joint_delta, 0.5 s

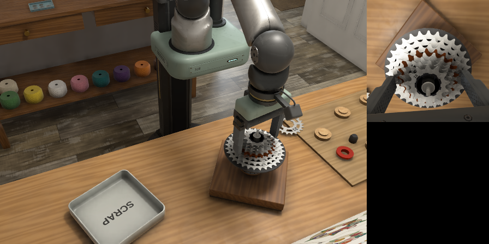R joints 16 40 7 74 -5 67 -14, 645 -122 132, 0 0 -100, 11 -99 0, 93. Torso joints 453. Base. Camera 1123 -512 711, -68 30 -66, 41 91 0

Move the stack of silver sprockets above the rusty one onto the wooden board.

R500495500494501511500474
